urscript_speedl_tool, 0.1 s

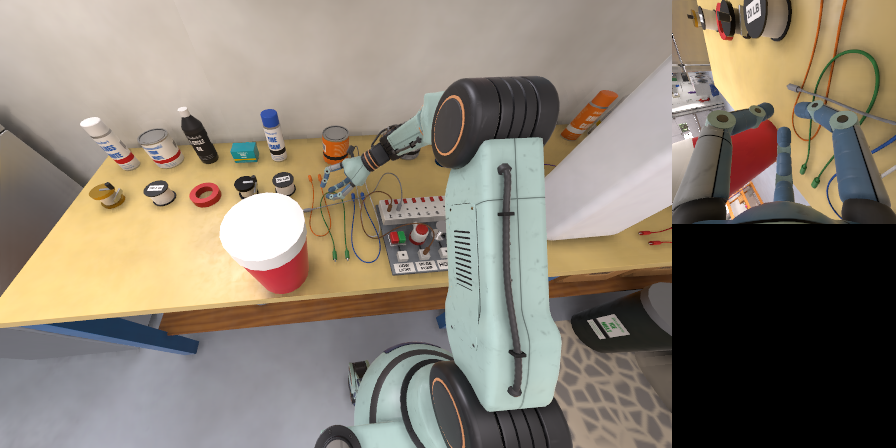R -24 536 515, -76 65 -8, 63 70 -33, 29, tips 0 -22 146, 20 11 147, -19 11 147. Base. Head -5 55. Camera 639, 0 82 57, 100 0 0

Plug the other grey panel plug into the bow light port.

speedl(in_tool([0.022, 0.062, 0.097, 0.08, -0.10, -1.02]), a=5)
rq_move(204)
set_thumb([0.000, 0.000, 0.000])
set_index([0.000, 0.000, 0.000])
set_middle([0.000, 0.000, 0.000])
set_base([0.000, 0.000, 0.00])
set_head([0.00, 0.00])
